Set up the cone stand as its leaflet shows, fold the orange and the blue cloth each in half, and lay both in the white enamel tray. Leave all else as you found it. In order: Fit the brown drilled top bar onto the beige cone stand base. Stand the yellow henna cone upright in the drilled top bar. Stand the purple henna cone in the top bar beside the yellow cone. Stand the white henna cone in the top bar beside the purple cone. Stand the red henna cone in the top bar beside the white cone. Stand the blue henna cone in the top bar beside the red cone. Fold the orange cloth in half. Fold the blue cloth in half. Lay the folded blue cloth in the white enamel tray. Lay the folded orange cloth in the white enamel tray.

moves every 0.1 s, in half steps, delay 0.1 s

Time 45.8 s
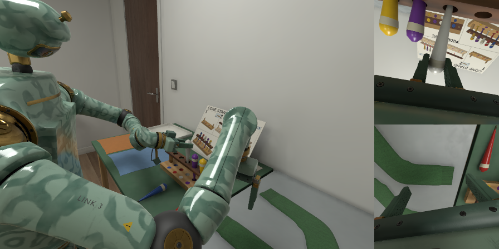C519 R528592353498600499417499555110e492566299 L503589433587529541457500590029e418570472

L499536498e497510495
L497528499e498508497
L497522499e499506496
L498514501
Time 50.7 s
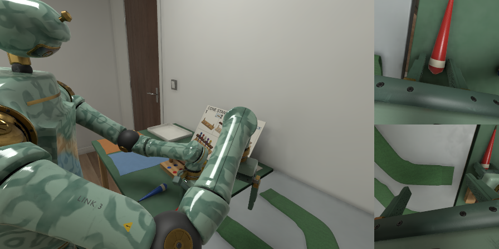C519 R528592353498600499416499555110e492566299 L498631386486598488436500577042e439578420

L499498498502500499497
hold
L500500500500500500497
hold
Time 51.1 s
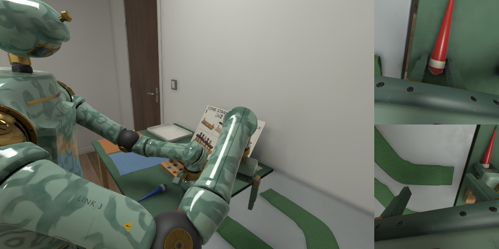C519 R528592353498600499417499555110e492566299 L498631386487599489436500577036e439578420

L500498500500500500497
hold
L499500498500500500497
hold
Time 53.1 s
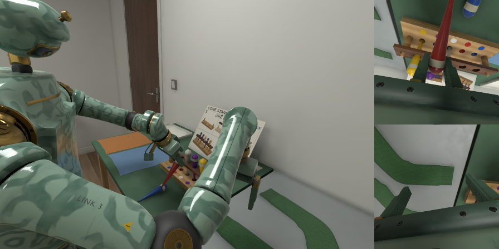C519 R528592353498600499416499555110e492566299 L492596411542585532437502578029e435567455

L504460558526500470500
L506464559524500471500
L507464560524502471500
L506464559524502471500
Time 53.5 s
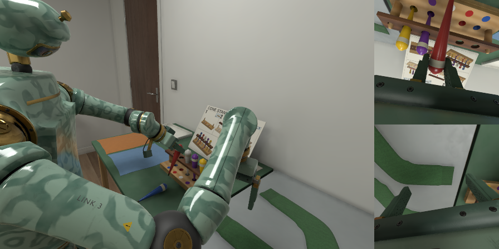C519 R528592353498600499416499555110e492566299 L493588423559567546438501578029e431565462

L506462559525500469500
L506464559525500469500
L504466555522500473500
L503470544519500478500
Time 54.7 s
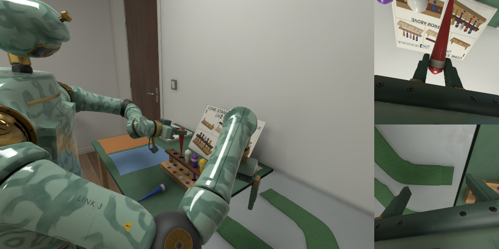C519 R528592353498600499417499555110e492566299 L495576443576528558439500579029e422557476

L500548500
L500558500e497514495
L497560499e498514494
L497556499e500516493
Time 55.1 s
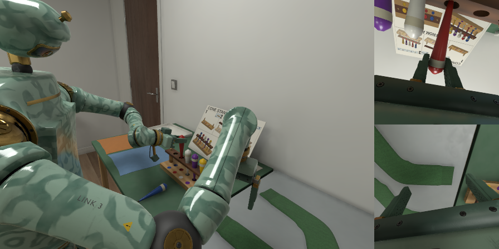C519 R528592353498600499416499555110e492566299 L495587443576528558439500579029e421561475

L497548499e498516494
L499536498e498510494
L499528498e499508496
L499522498e501506497
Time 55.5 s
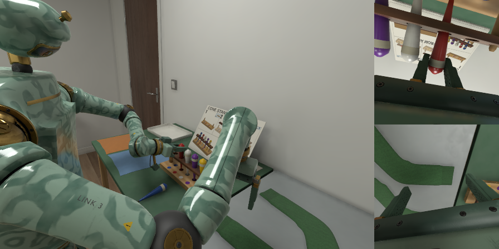C519 R528592353498600499416499555110e492566299 L495596443576528558439500579029e421564473

L499514498
hold
hold
L498500501
L498500501500500500511
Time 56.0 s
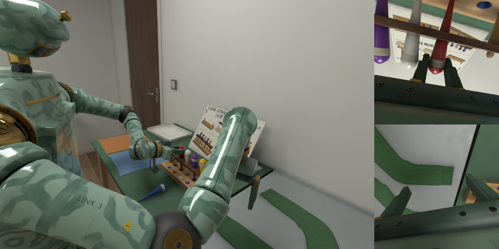C519 R528592353498600499416499555110e492566299 L495599443576528558439500579029e421565473

hold
L500500500
hold
L496498498
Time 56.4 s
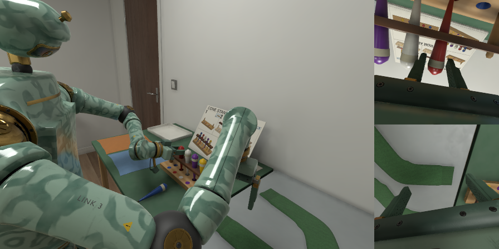C519 R528592353498600499417499555110e492566299 L495599443576528558439500579040e421565473

L480496485
L461494468498500501500e476546490
L448498456493500507500e462570480
L444504454489500515500e463570474
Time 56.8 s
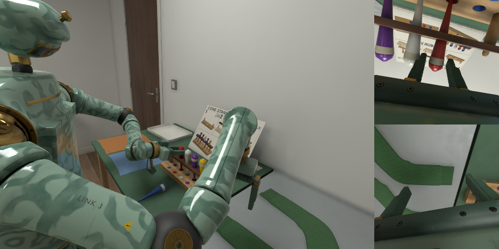C519 R528592353498600499416499555110e492566299 L491599440576529558439500579040e419569472

L460512462483500521500e479548476
L480518470478498527503e494526480
L489522476475498531500
L490520478475500531500
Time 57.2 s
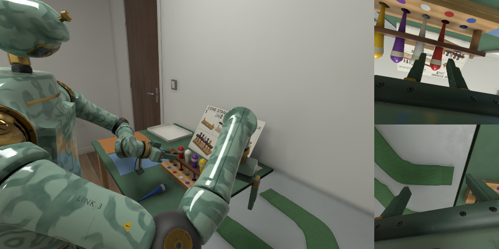C519 R528592353498600499416499555110e492566299 L483601432570547554439500579043e414580467

L488520479477500530500
L489520476477500530500e506512484
L489520476474500530500e510508486
L487518475474498530503e511504488
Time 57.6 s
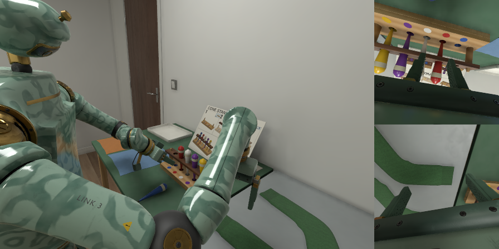C519 R528592353498600499416499555110e492566299 L480606427556570544439500579043e414583463

L486518476475498531500
L486518476477500530500
L486518476477500530500e522478507
L486516476475500531500e525468512
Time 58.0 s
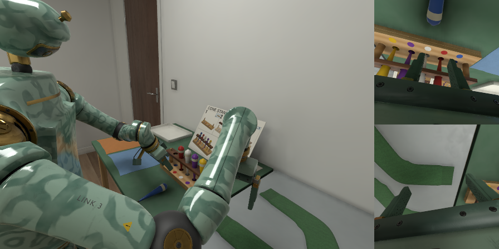C519 R528592353498600499416499555110e492566299 L478610422538588529438501578046e416583461

L486514476475500531500
L485514474475500531503
L486514476475500531500
L486512476475500531500
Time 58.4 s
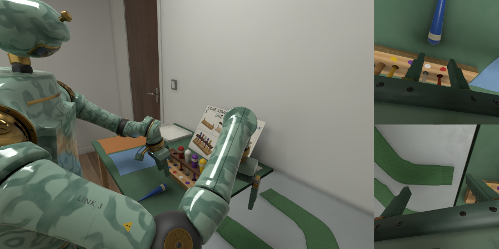C519 R528592353498600499417499555110e492566299 L475613416516598513437500578049e421579462

L485512474475500531500
L486512476478500527500e506504488
L488508482481498522500e505506489
L491506487487498516500
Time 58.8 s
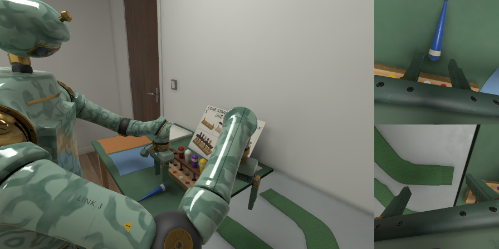C519 R528592353498600499416499555110e492566299 L472616411494600495437500578049e423578460

L495502493493500507500
hold
L497498499500500500500
hold
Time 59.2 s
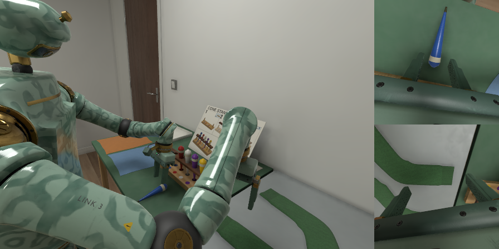C519 R528592353498600499416499555110e492566299 L471617409487598489437500577049e423579459

L500500500
L501502502500500500496
L506518505
L511536509
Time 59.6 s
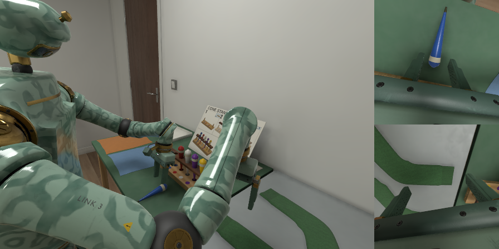C519 R528592353498600499417499555110e492566299 L471617409486598489437500577045e423578459

L511546509
L507548507e484532477
L504542502e484530477
L500536500500500500497e486524480
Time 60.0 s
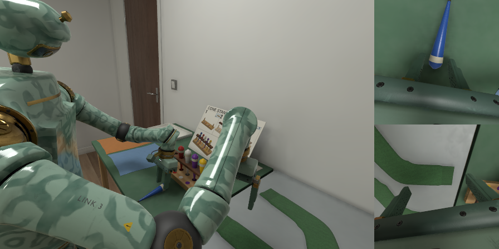C519 R528592353498600499417499555110e492566299 L473626411486598489437500577045e421584456

L500522500
L500510500502500499497
hold
L500500500500500500497
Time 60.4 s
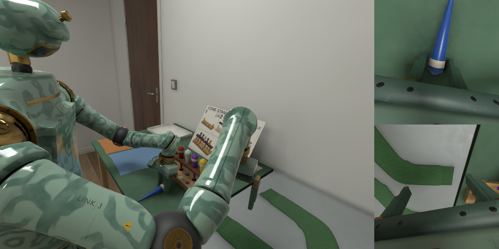C519 R528592353498600499416499555110e492566299 L473631411486598489437500577040e419587453

hold
L500500500500500500497
hold
L500500500500500500497
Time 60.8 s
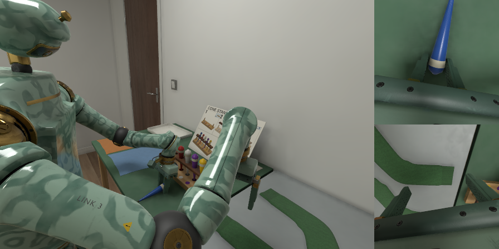C519 R528592353498600499416499555110e492566299 L473631411486598489437500577034e419587453

hold
L498500501500500500497
hold
L497496499500500500497
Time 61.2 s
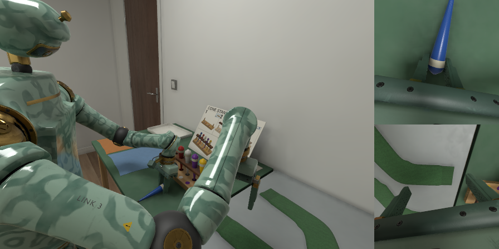C519 R528592353498600499416499555110e492566299 L473631411486598489437500577030e419587453

L498476501501500497500
L499454503502500496497
L500436510509500489500
L502428520515500480500e508464536
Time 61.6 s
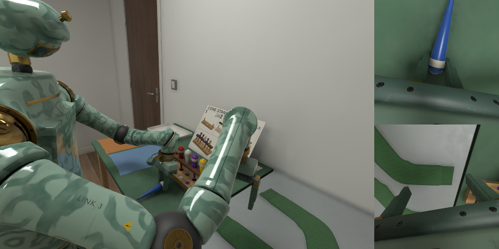C519 R528592353498600499416499555110e492566299 L473627412487599489437500577029e420585455

L501434526521500474497e501470533
L500446529524500471500e498472533
L500452529524500471500e502460538
L500452529524500471500e502456538
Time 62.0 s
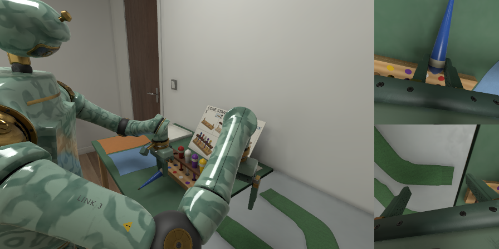C519 R528592353498600499417499555110e492566299 L474613417505600504437501578029e421578463

L502452530524500471500e501456533
L502452530523502470500e503452532
L504454531523502470500e500456529
L508456533522500473500e498470521
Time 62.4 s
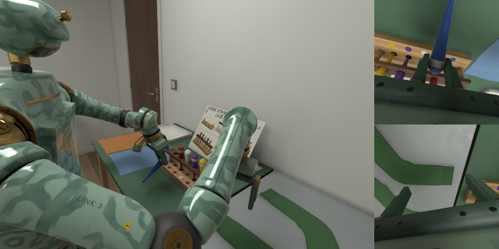C519 R528592353498600499417499555110e492566299 L474603423527594521437501578029e421568470

L510456536522500473500
L513458540524500471500
L517458542525500469500
L519462542523500470500
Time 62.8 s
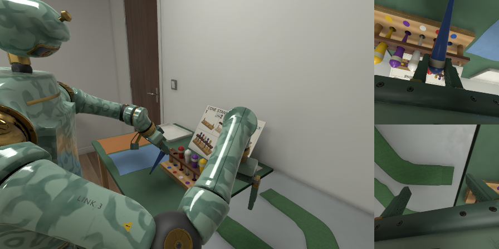C519 R528592353498600499417499555110e492566299 L477594431546581536438501578029e420563475

L521464544524500471500
L523464545524500471500e475512513
L523462545525502469500
L522462546525500469500
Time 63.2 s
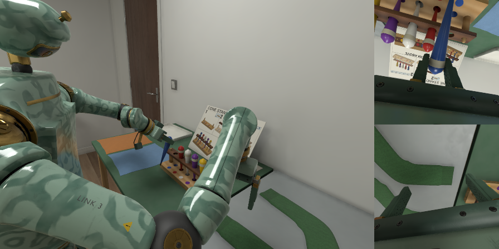C519 R528592353498600499416499555110e492566299 L481586440562562548438501579029e415564477

L522462546523500470500
L521464541522500473500
L515470533519502478500
L509480523513502484500
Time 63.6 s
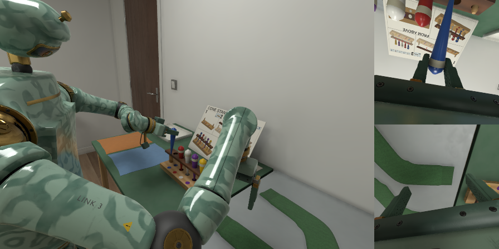C519 R528592353498600499416499555110e492566299 L486578450573538556439500579029e411561482

L505488511508500490500
hold
hold
hold
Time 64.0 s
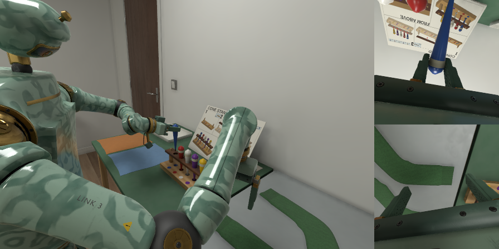C519 R528592353498600499416499555110e492566299 L488576453576528558439500579029e409560483

L498516501
L498534501
L498550501e498510497
L499558498e499512496
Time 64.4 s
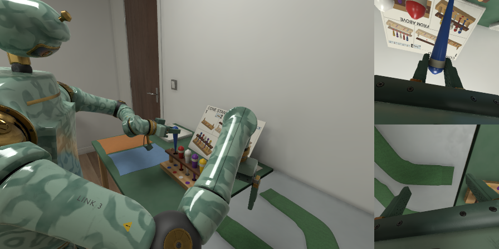C519 R528592353498600499416499555110e492566299 L488579453576528558439500579029e409561483

L499560498e498516494
L499558498e497518492
L499546498e498514494
L499536498
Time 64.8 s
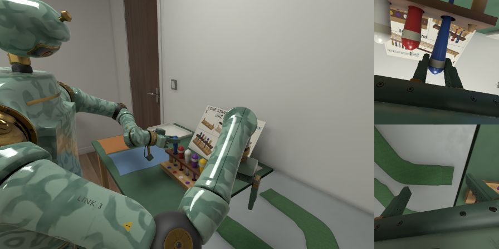C519 R528592353498600499416499555110e492566299 L488592453576528558439500579029e408564481

L499528498
L497524499
L497514499
hold
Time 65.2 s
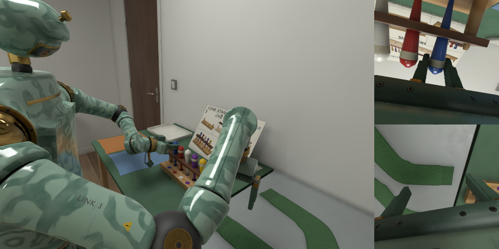C519 R528592353498600499416499555110e492566299 L488598453576528558439500579029e408566480

hold
hold
L500502500498500501511
hold
hold
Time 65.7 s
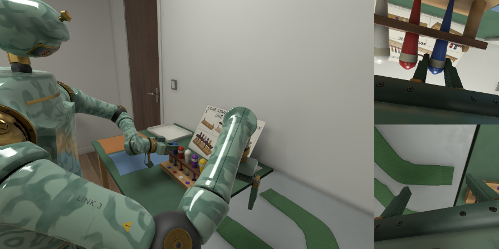C519 R528592353498600499416499555110e492566299 L487599453576528558439500579037e408567480

hold
L489496491
L471494479
L457490469499504503500e487514499
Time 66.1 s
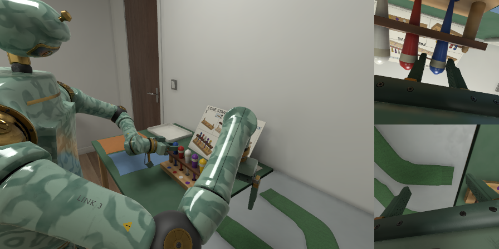C519 R528592353498600499416499555110e492566299 L487599452576529558439500579040e408567480

L452484465501512509500e486500507
L466478475506518515503e488476518
L491476494508524522500
L509476506507528524500
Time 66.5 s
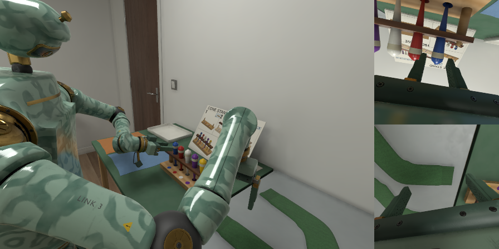C519 R528592353498600499416499555110e492566299 L478596446578533553446495584041e405567482

L515478511505528525500
L512478511506528527500
L511476512508528526500
L511476512507528524503
